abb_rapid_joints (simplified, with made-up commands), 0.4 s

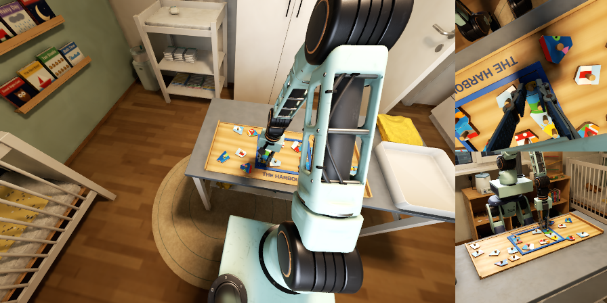R joints -9 39 -1 121 3 20 15, 431 56 37, 0 0 -100, 18 98 0, 24. Torso joints 363. Base. Camera -11 149 727, 54 11 -83, 20 -98 0
MoveAbsJ [-9.1,39.4,-1.5,120.8,3.3,20.0,15.1], v10, fine, tool0;
g_MoveTo 23.7;
Set_torso [362.9];
Set_base [0.0,0.0,0.0];

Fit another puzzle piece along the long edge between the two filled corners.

MoveAbsJ [-11.6,35.9,-2.7,121.1,4.5,23.3,18.6], v80, fine, tool0;
